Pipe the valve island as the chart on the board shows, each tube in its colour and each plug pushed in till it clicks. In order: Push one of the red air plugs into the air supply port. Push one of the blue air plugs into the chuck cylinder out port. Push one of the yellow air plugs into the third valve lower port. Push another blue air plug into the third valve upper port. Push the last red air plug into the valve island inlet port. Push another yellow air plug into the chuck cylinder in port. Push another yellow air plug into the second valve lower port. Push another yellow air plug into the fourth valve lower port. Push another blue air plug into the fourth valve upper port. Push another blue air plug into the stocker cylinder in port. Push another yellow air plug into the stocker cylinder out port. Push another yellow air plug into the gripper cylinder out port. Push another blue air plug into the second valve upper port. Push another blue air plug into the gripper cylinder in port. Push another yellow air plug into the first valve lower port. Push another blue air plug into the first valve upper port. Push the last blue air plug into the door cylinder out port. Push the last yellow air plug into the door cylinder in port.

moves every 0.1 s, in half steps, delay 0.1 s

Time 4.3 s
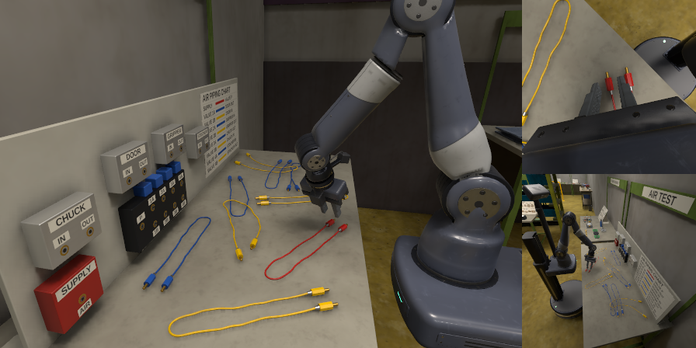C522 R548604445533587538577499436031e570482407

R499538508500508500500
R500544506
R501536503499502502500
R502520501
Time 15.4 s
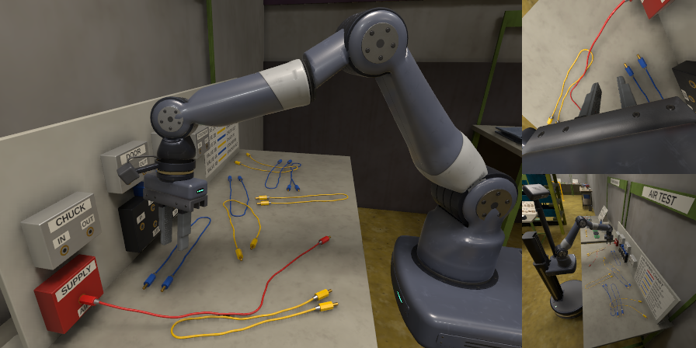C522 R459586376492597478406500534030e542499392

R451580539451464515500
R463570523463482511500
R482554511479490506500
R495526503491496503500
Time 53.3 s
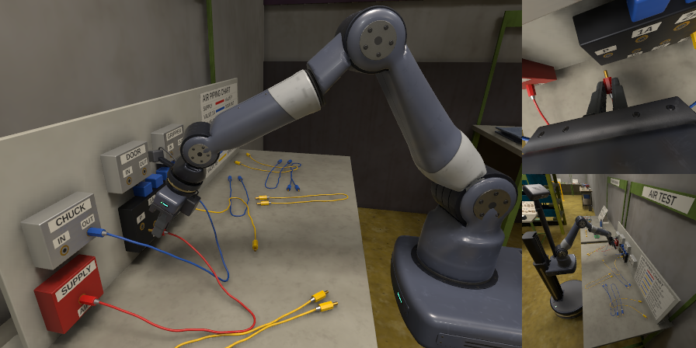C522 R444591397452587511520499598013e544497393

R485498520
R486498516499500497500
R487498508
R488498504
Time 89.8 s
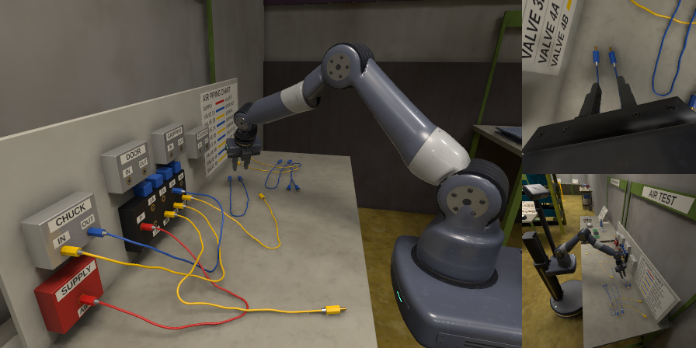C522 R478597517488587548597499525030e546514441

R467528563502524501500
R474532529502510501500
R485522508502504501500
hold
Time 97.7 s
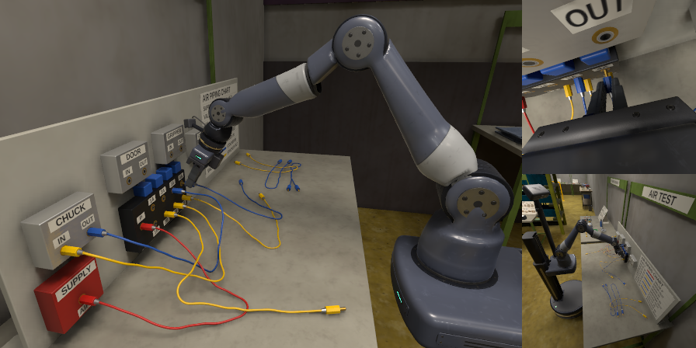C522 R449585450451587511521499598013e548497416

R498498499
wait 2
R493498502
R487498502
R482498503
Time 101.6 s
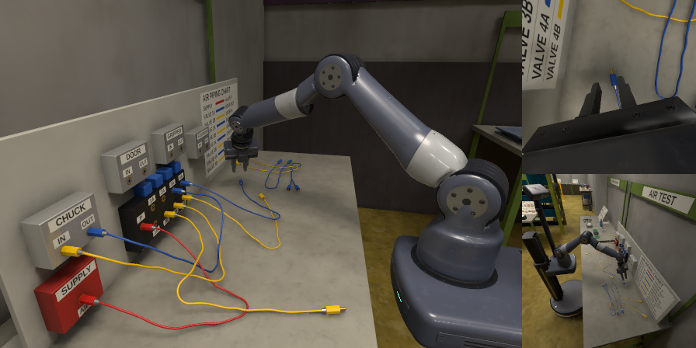C522 R479602517490587549598499520030e545516441

hold
hold
hold
hold
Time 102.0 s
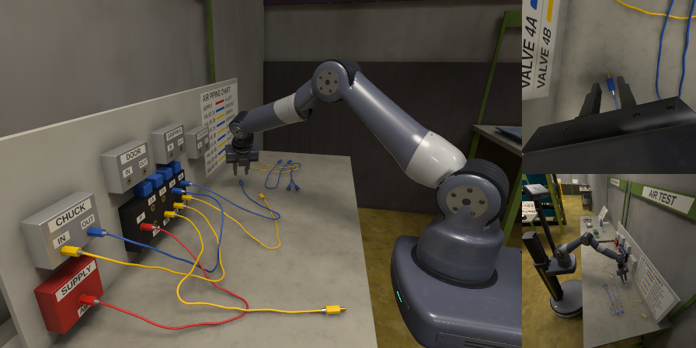C522 R479603518491586550598499520030e545516442

hold
R501498496
hold
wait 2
R501520503
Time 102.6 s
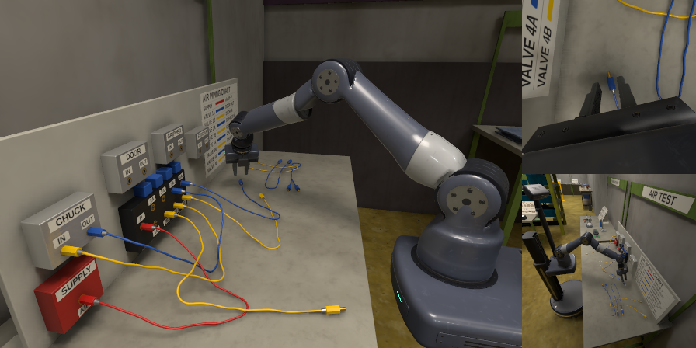C522 R479603518491586550598499520030e544516442

R503542505498500499500
R503548505
R501536503
R503518499
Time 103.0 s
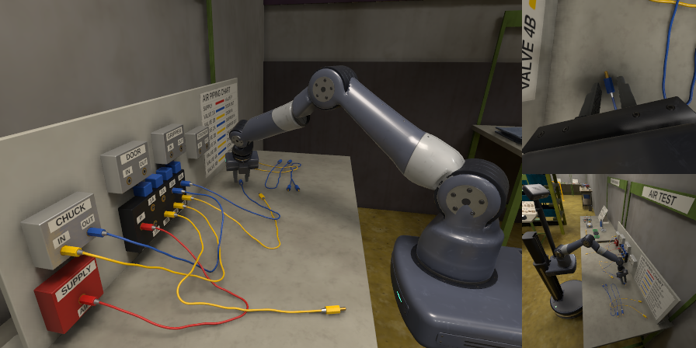C522 R479612519491587549598499520030e542521444

R503504499
hold
R503500499499500502470
hold
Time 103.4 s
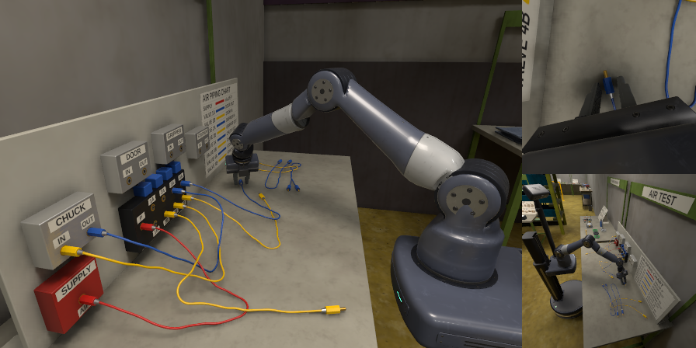C522 R479612519491587549598499520027e542521444

hold
hold
hold
hold
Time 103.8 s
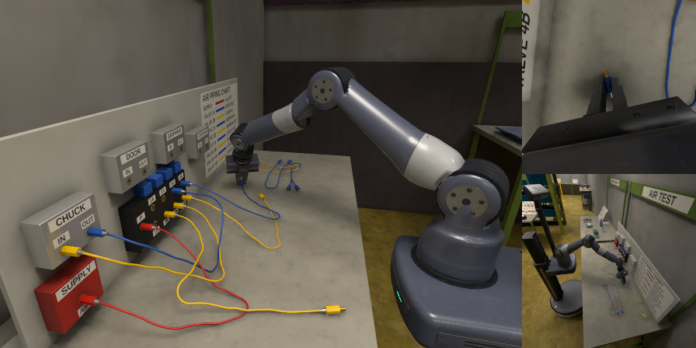C522 R479612518490587549598500520013e543521444

R502496501
R502476501
R500452500
R501444498
R501450498
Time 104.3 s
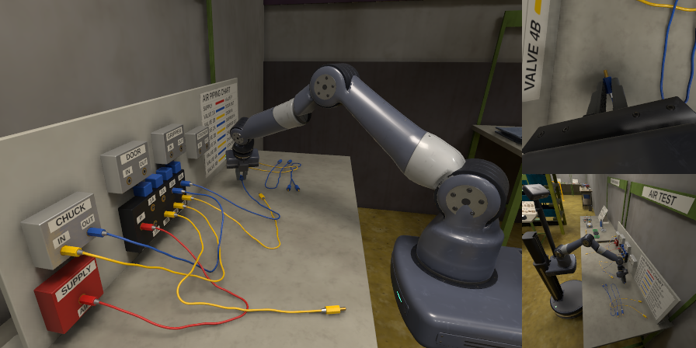C522 R479604519490587549598500520013e544518443

R501470498
hold
hold
hold
R497482482500484500500
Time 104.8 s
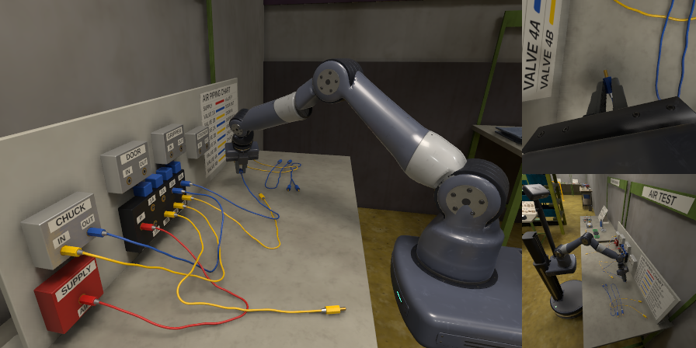C522 R479601518490587549598500520013e545516442

R494466462500468500500
R488446441500452500500
R484436427500440500500
R480428420500432500500
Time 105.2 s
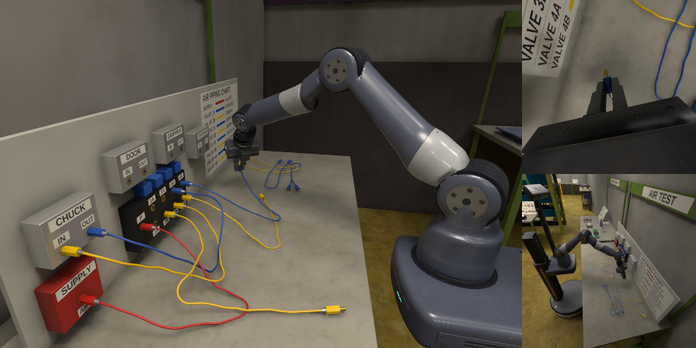C522 R476591507475587543586499551013e551504436

R481430418499430502500
R481430418499430502500
R478430419500432500500
R469438422498434499500
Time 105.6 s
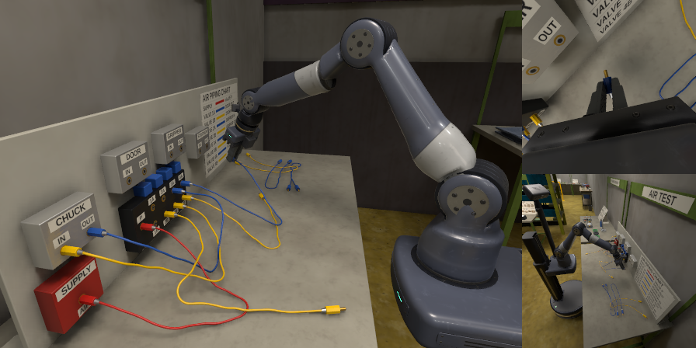C522 R473579492459586529555499584013e559494428

R459454432497440501500
R456480460497460501500
R461504485498480499500
R475510498
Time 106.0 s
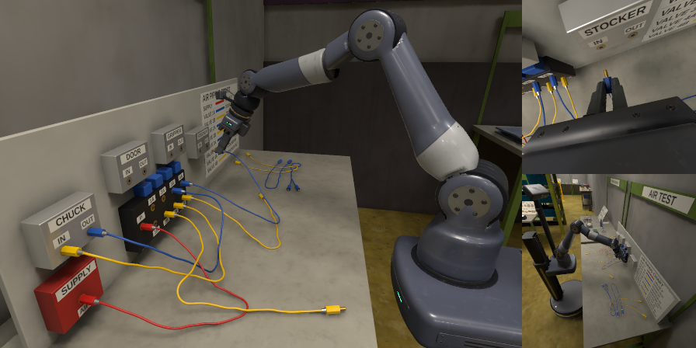C522 R464571480452587511521499598013e557495428

hold
hold
R503498499
R500498500
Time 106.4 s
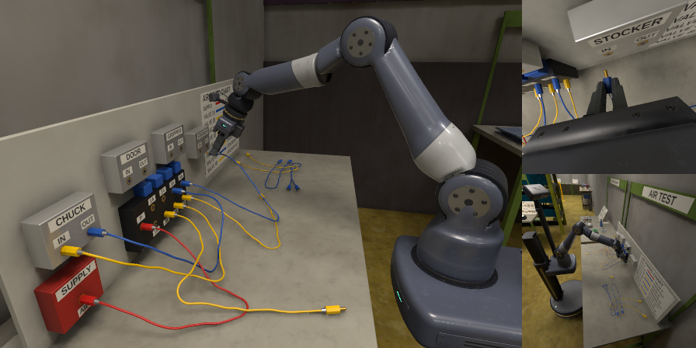C522 R462572480452587510520500598013e556496428

R495498509
R491498516
R488498517
R487498515
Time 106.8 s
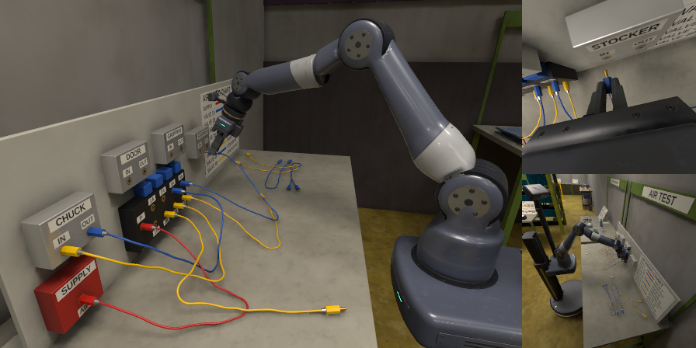C522 R460572482452587510520500598013e554498430

R487500508
R486498504
R487496502
R489498503
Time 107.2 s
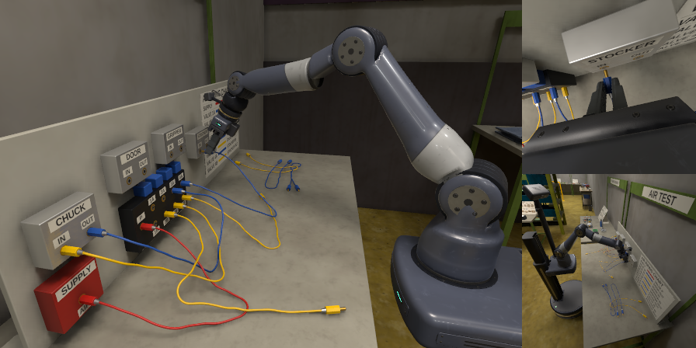C522 R457572484452587510520500598013e552501431

R493498502
R497498501501500503500
hold
R500498500
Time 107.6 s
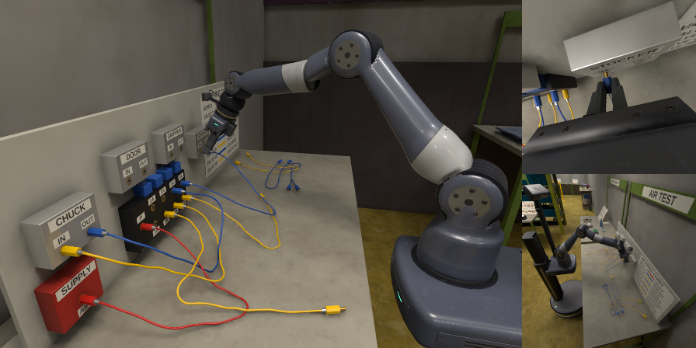C522 R456572484452587510520499598013e551502432

hold
R493498502
R487498502
R482498503
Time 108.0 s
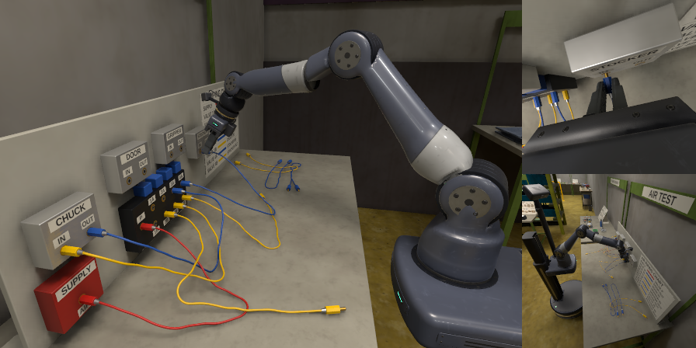C522 R455572485452587510520499598013e550503432

R482498503
R484498503
R491498501
R500498500
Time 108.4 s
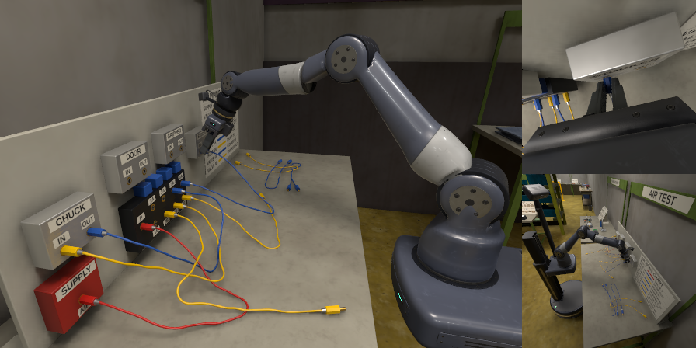C522 R453572485452587510520499598013e549504433

R507498498
R509498499
hold
hold
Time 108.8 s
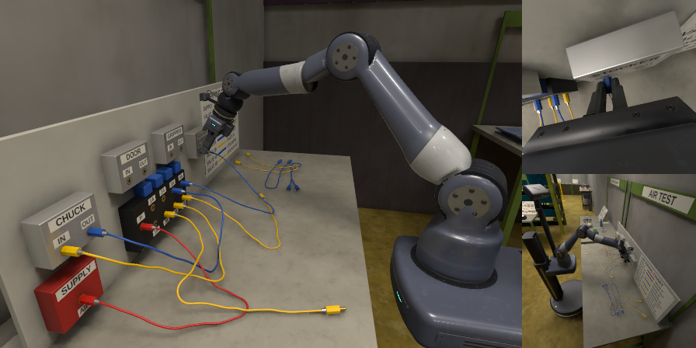C522 R453572485451586511520499598013e550503432

R505498497501500498515
R503496499501500498513
hold
R504496501
R513478498
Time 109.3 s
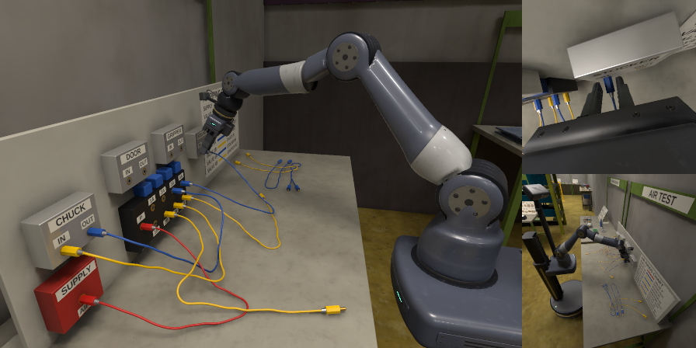C522 R454572485452587511520499598026e550503432

R531458495500506500500
R568466497500530500500
R603492500500552500483
R622508500500564500500
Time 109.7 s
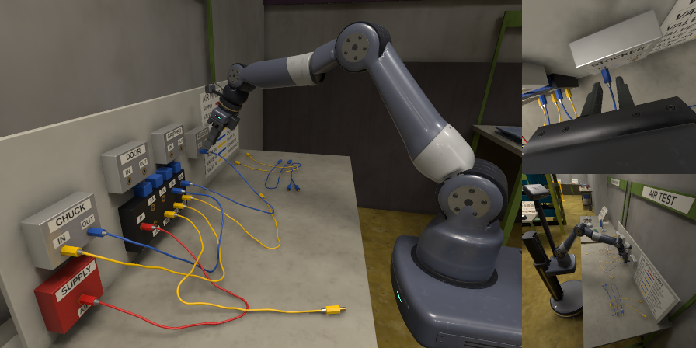C522 R464567485454587518535499594025e560493426

R622520500500566500500
R612544499500562500500
R603568500500558500500
R592586501501552498500
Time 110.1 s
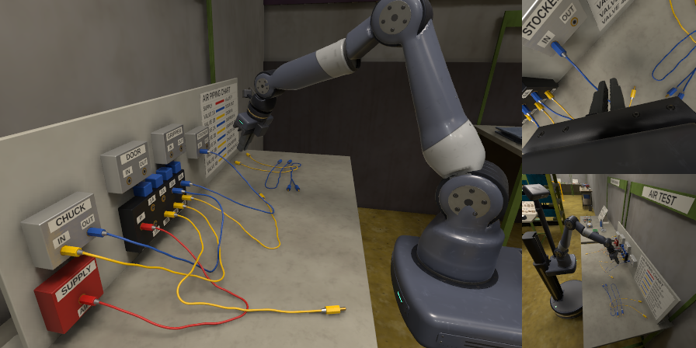C522 R491576485467586539576500564007e570485419

R580596501501546498500
R554596503500538500500
R525590506500532500500
R496570507500522500500
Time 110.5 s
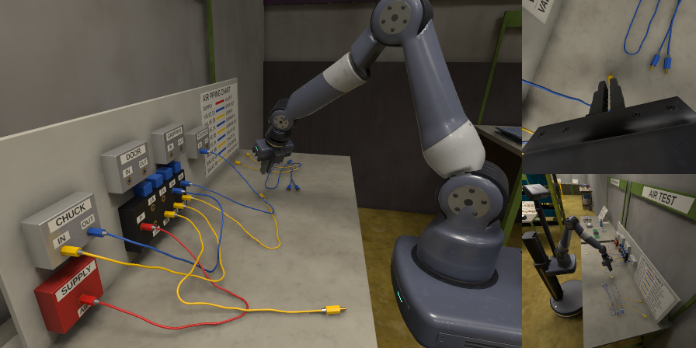C522 R503596486480586547592500540007e565489423

R475544506
R480520504
R493504502
R500498500500500500500
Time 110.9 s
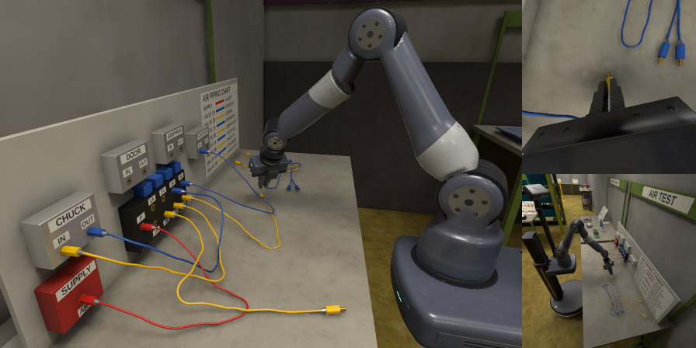C522 R499602487482586548593499536007e559493426

hold
R502498501500500500523
R501498504498500499500
R500500506498498499500
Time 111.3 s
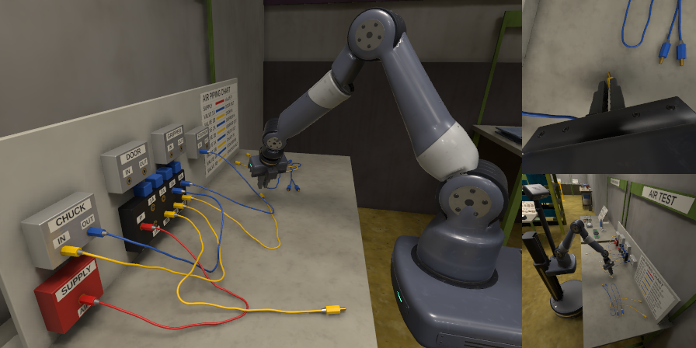C522 R499602487482586547593499536013e559493426

R501512504
R502522501
R501526498
R501522498
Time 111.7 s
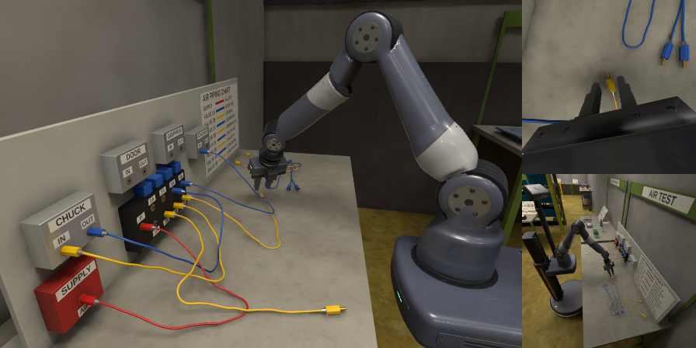C522 R499606488482587547593499537030e557495427

R503514499
R502504501
hold
hold
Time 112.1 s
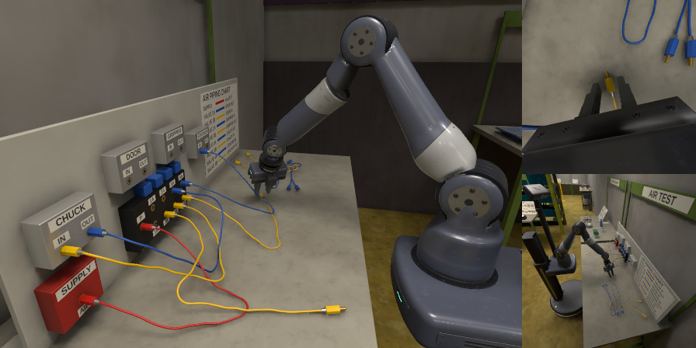C522 R499608488482587547593499537030e556496428

R503508499
R503516499
R502520501
R502518501
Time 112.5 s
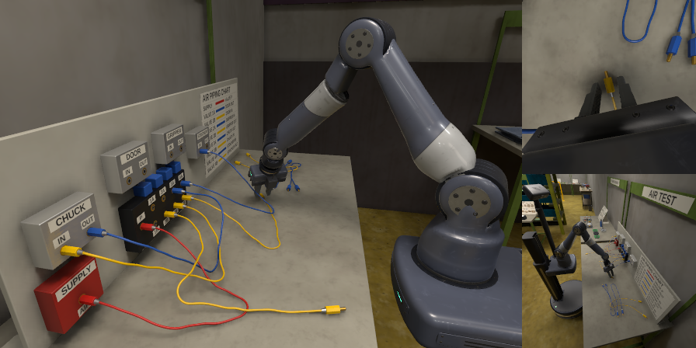C522 R499611488482587547593499537030e555497429

hold
hold
hold
R501500498500500500470
hold
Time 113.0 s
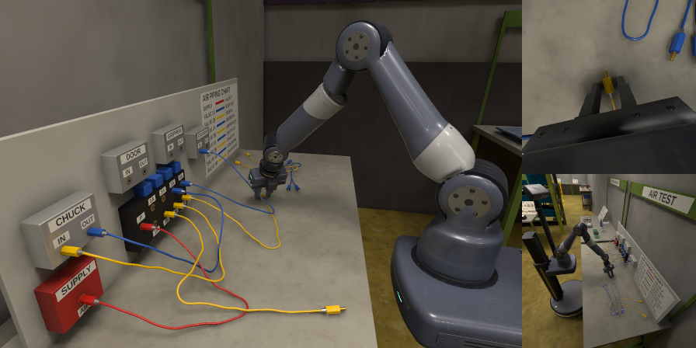C522 R499613488482587547593499537030e554498429

hold
R502498501
hold
hold
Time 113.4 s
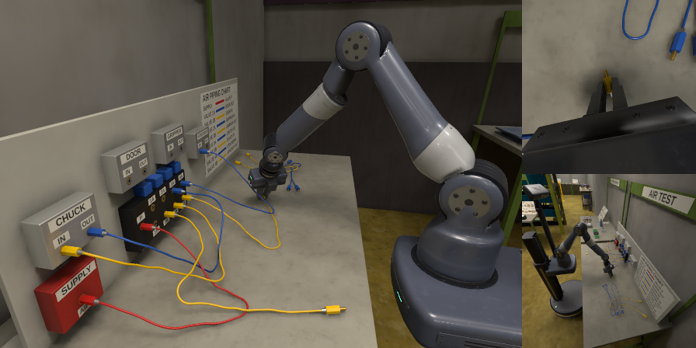C522 R499613488482587547593499537013e554498429

R503486497
R505462491
R508446484
R510448476
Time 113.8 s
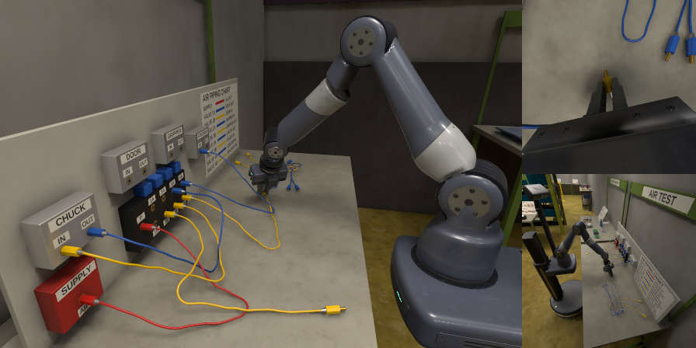C522 R500605486482587547593499537013e558494426

R509464478
R506484489
hold
hold
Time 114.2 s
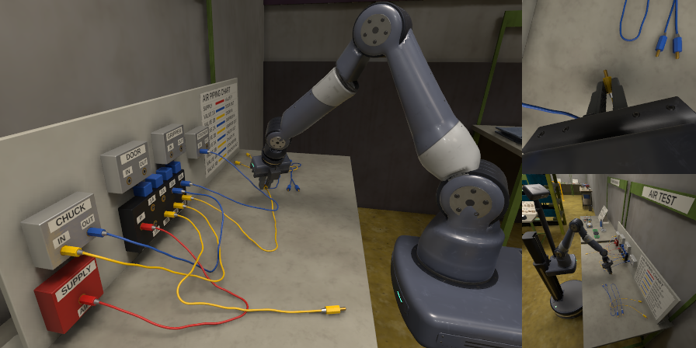C522 R501602483482587547593499537013e561491423

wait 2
R500474500500498500500
R500446500500494500500
R502416501500490500500
R501398503500486500500
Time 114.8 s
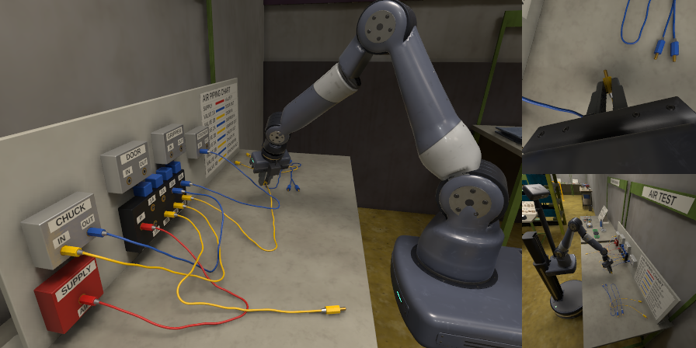C522 R501591483481587546591499540013e566487420

R492390504500478500500
R479396508500468500500
R452418518500448500500
R427446524498430499500
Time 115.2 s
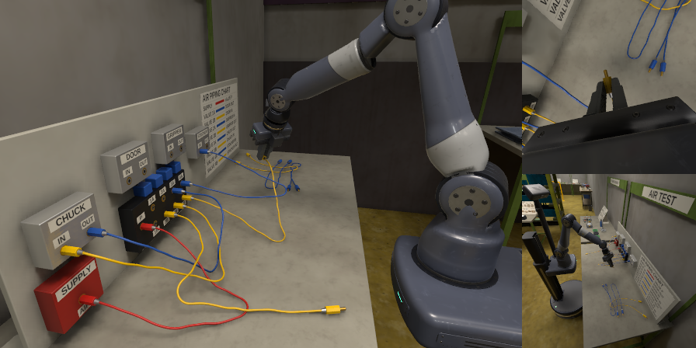C522 R496570485470587540578499562013e574483417

R410476529499420502500
R408494529499422502500
R409508527501432503500
R412518524501446503500
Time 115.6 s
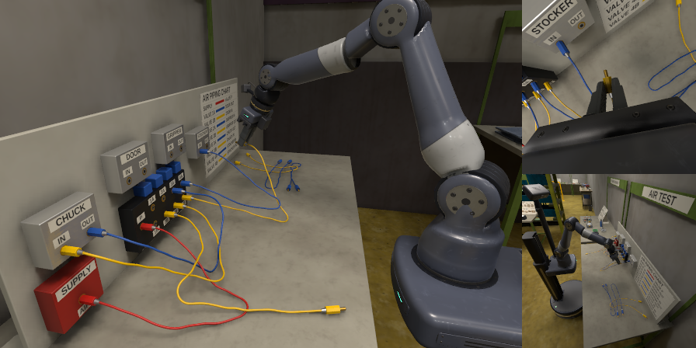C522 R479567490455587519539500592013e564491429

R431526517499468502500
R453524510500488500500
R478512503
hold
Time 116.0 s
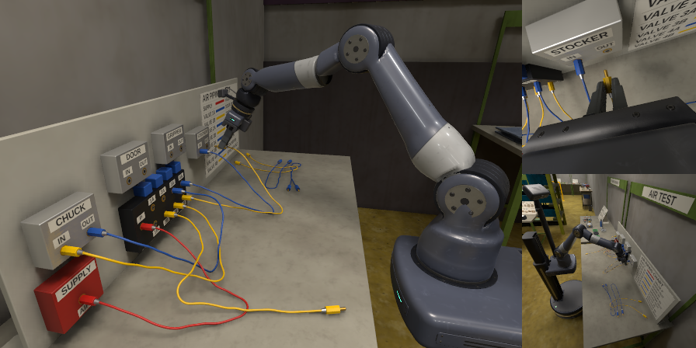C522 R465572494452587510520500598013e556501436

R503500499
hold
hold
hold
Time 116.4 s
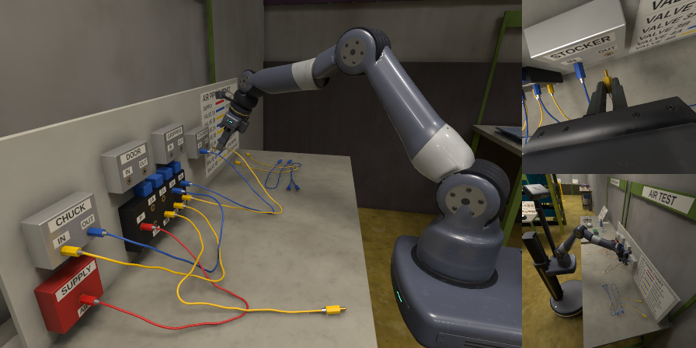C522 R465572494452587510520499598013e556501435

R497498509
R490498518
R487498519
R487498515
